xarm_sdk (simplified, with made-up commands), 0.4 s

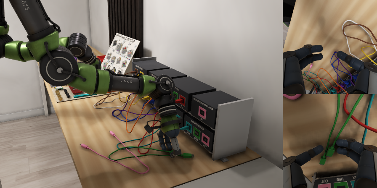R 527 -323 786, 6 0 -100, 14 99 1, 30, tips 0 -24 129, 12 23 130, -12 23 131. L 384 110 896, 2 -3 -100, 87 49 0, 32, tips 0 25 130, 12 -24 131, -12 -24 131. Base. Camera 114 -978 1305, 39 85 -36, 91 -42 0
right.set_servo_cartesian([527.2, -323.0, 785.9, 179.7, 3.2, 172.0])
right.set_gripper_position(200)
right.move_thumb(0.0, -23.7, 129.0)
right.move_index(11.5, 22.9, 130.3)
right.move_middle(-11.5, 23.2, 131.0)
left.set_servo_cartesian([383.7, 110.5, 895.6, 179.8, 1.7, 119.5])
left.set_gripper_position(215)
left.move_thumb(0.0, 25.0, 129.9)
left.move_index(11.5, -24.4, 130.8)
left.move_middle(-11.5, -23.6, 131.0)
base.move(0.0, 0.0, 0.0)

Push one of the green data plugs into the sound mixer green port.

right.set_servo_cartesian([526.3, -323.3, 791.4, 180.0, 3.1, 170.0])
right.move_thumb(0.0, -23.9, 129.1)
right.move_index(11.5, 23.0, 130.2)
right.move_middle(-11.5, 22.3, 131.0)
left.set_servo_cartesian([383.4, 110.1, 895.7, 179.9, 1.7, 119.5])
left.set_gripper_position(216)
left.move_thumb(0.0, 25.1, 129.9)
left.move_index(11.5, -24.5, 130.7)
left.move_middle(-11.5, -23.8, 130.9)
base.move(0.1, 0.0, 0.0)
